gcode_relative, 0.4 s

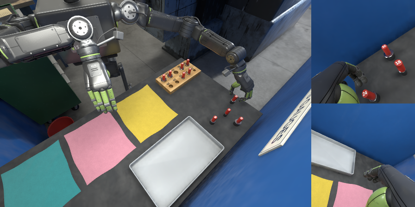R 424 45 273, 0 0 -100, 100 0 0, 96, tips 15 -12 123, 21 106 124, 4 106 125, -13 107 122, -28 104 102. L 485 656 67, 1 -1 -100, -90 -43 0, 40, tips 15 -19 124, 23 -74 125, 6 -74 125, -10 -41 66, -22 -39 60. Base. Camera 790 97 705, -53 18 -83, 34 94 -1

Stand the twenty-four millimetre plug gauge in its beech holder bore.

T2 G91 G1 X0.2 Y1.2 Z-19.6 A0.0 B0.0 C0.0 S40.4
